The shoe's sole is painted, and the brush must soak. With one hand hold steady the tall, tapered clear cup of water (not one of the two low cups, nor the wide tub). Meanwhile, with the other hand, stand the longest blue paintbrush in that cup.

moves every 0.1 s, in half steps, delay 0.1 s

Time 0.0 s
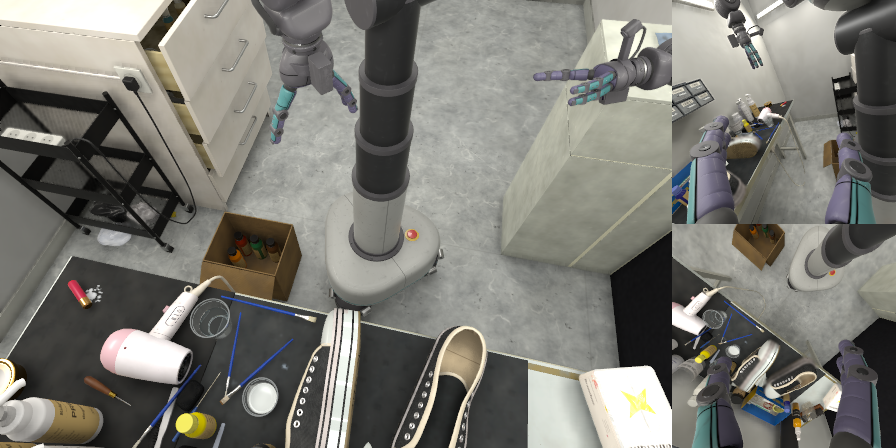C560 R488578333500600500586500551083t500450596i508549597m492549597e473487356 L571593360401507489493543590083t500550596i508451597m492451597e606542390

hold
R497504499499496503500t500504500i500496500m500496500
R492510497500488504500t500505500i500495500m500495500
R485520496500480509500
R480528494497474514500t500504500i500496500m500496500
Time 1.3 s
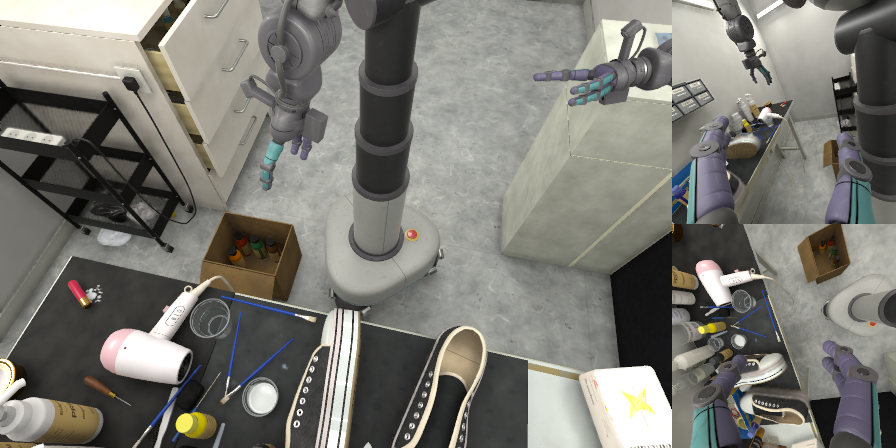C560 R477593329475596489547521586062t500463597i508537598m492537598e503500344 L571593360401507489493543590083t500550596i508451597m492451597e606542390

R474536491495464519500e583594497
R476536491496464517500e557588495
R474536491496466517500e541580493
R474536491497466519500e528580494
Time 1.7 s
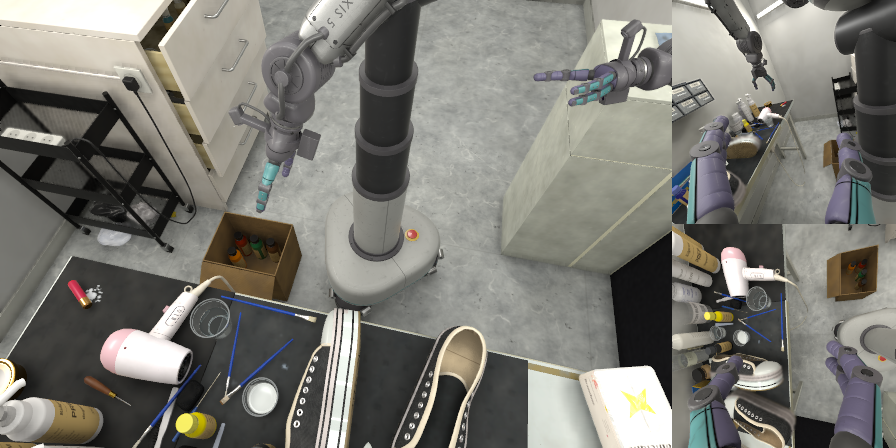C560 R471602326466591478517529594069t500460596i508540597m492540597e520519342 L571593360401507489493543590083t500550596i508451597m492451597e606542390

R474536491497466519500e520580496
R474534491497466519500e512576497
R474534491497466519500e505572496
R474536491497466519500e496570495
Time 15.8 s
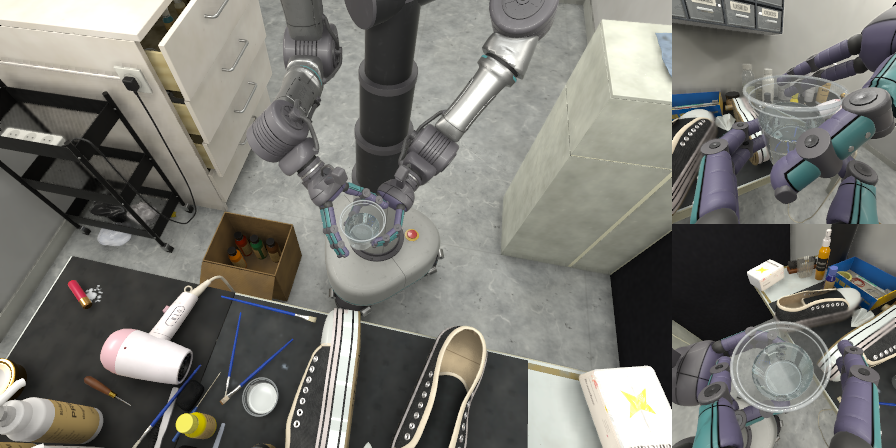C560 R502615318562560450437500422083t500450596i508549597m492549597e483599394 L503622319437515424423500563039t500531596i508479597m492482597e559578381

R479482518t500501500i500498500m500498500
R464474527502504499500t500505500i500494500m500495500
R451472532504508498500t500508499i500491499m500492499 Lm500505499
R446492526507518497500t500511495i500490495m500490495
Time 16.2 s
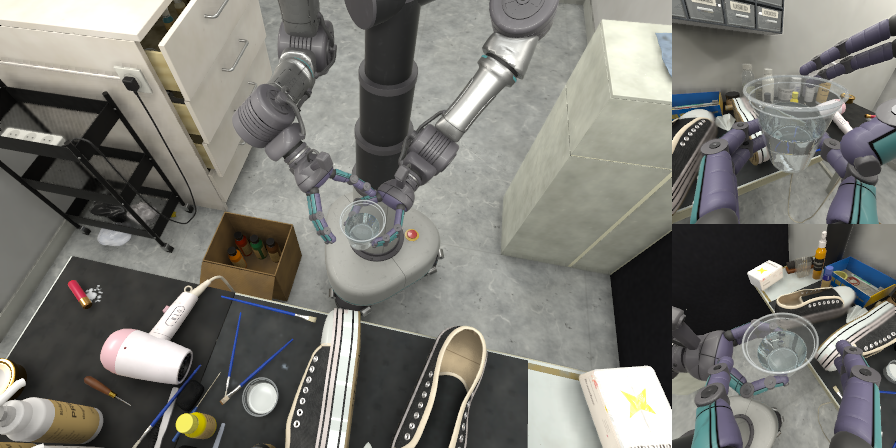C560 R496611322562560449436501423081t500453596i508545597m492545597e481599397 L503622319437515424423500563039t500531596i508479597m492482597e559578381

R446518517512526493500t500511493i500489492m500489492e484492529
R454530509514532492500t500509491i500489490m500488490e481492526
R462528503514534492500t500508491i500490491m500490491e483492521
R470526500517534493500t500509493i500490494m500490494e488492514
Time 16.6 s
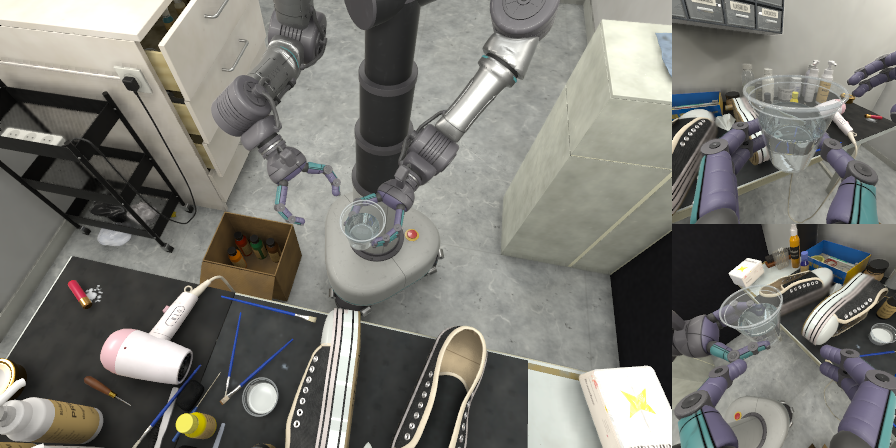C560 R485615326554562443422510438053t500466589i508531589m492531589e477597402 L503622319437515424423500563039t500531596i508479597m492482597e559578381

R473524499517534493500t500510496i500490497m500490497e493494509
R474522496514534492500t500509499i500490499m500490499e502498506
R477520497514534492500t500509500i500489500m500489500e503500503
R479520496516532491500t500507500i500495500m500495500e501500502
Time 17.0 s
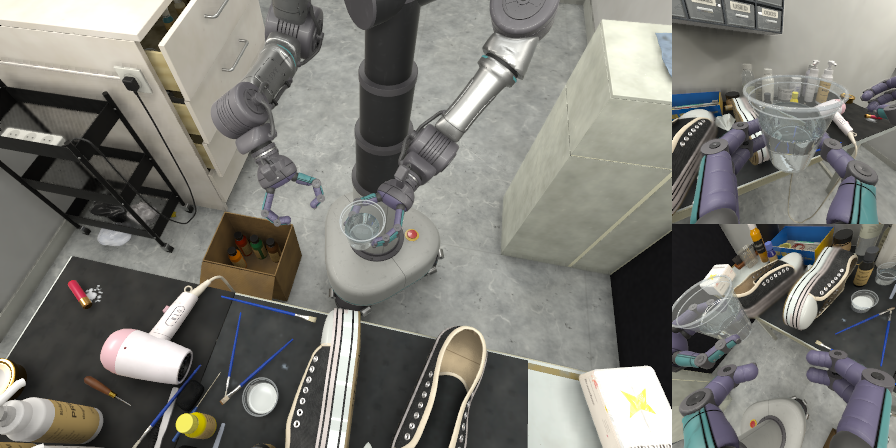C560 R479620325543565438410521461032t500477584i508520585m492520585e476596405 L503622319437515424423500563039t500531596i508479597m492482597e559578381

R481518495517532493500t500508500i500495500m500495500e497500499
R482516495517534493500t500498499i500499499m500499499e499500498
R482516495514534492500t500500499i500496499m500496499e507502495
R482518495514534492500t500498500i500499500m500499500e508504492
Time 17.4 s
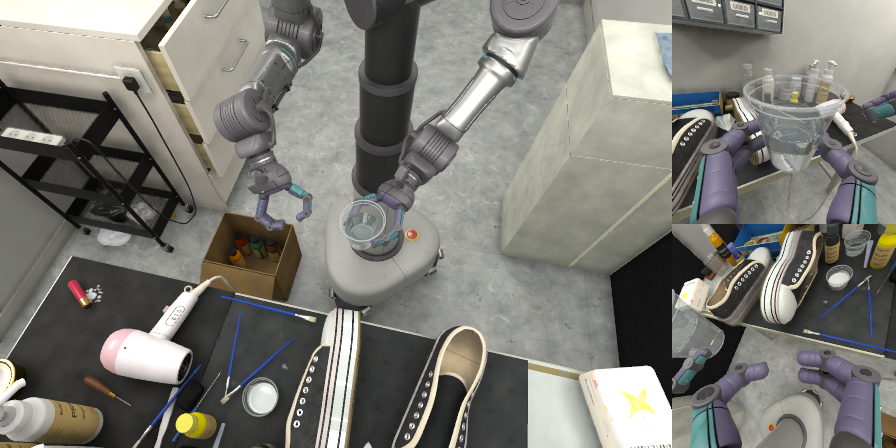C560 R475624324531571437405530487021t500482584i508515584m492515584e476596405 L503622319437515424423500563039t500531596i508479597m492482597e559578381

R484516494517534493500t500503500e506504489
R483516492517534493500t500502500m500499500e511506484
R483516492514534492500t500505498i500497499m500497499e511506484
R484516494514532492500t500503500i500500501m500500501e510508483
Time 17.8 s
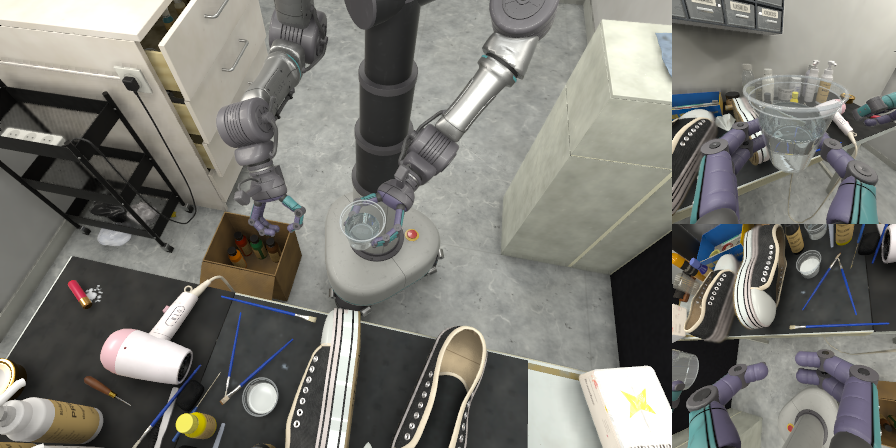C560 R471628322520576439408535514019t500483584i508513584m492513584e478597402 L503622319437515424423500563039t500531596i508479597m492482597e559578381

R484516494516532491500t500502500i500499500m500499500e507506482
R485516491517534493500t500501501i500501501m500501501e512506477
R485516491515534494500m500501500
R486516493514534492500
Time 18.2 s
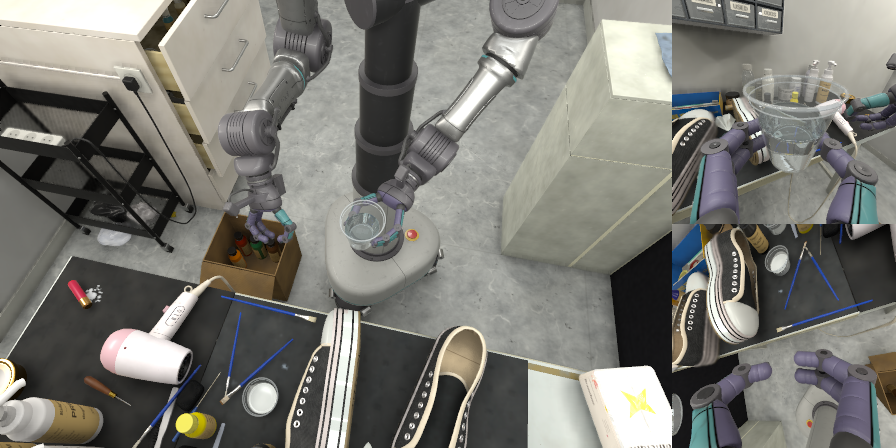C560 R468631321511581443415538537016t500486584i508513585m492512585e480598398 L503622319437515424423500563039t500531596i508479597m492482597e559578381

R485514491516534491500
R485514491517532493500
R485516491517532493500
R483516492515534494500
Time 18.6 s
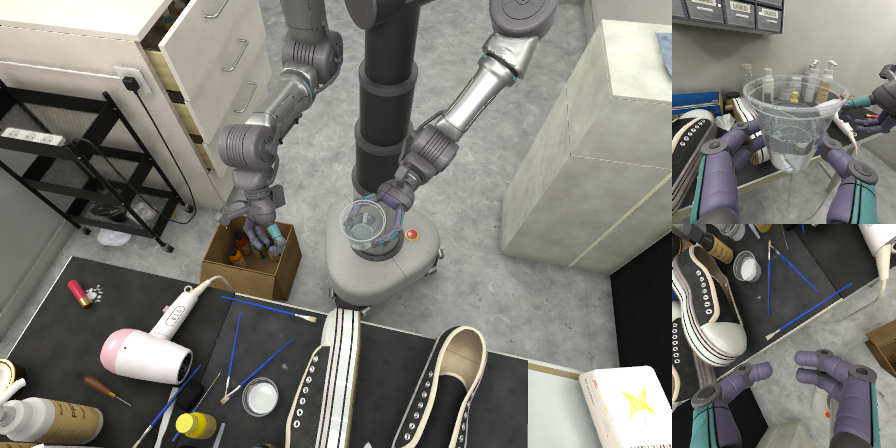C560 R464635319502588452431536563016t500486584i508513585m492513585e484600392 L503622319437515424423500563039t500531596i508479597m492482597e559578381

R484516489514534492500
R484516489516534491500
R484516489516534491500
R484516489515532494500
